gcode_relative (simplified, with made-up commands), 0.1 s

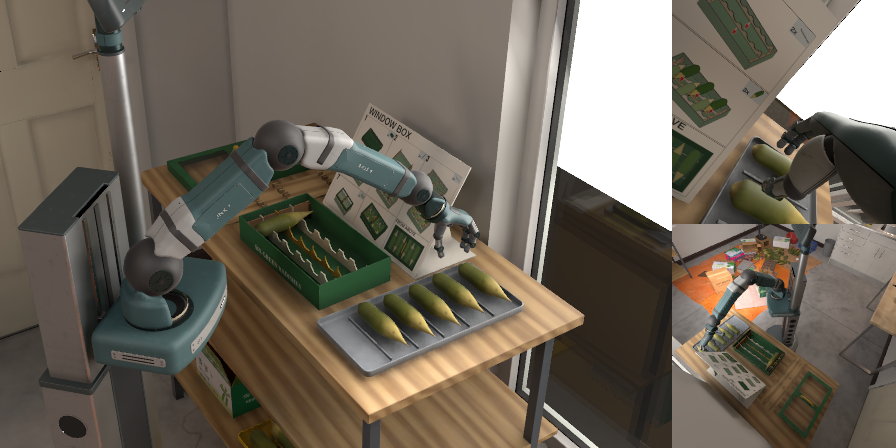R 595 459 966, 2 3 -100, 78 63 4, 48, tips 15 16 125, 24 78 125, 6 78 126. Base. Camera 772 -1388 2199, -20 82 -54, 97 24 0

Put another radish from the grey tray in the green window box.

G91 G1 X15.8 Y-0.6 Z-3.7 A-0.8 B-2.9 C2.0 S47.9
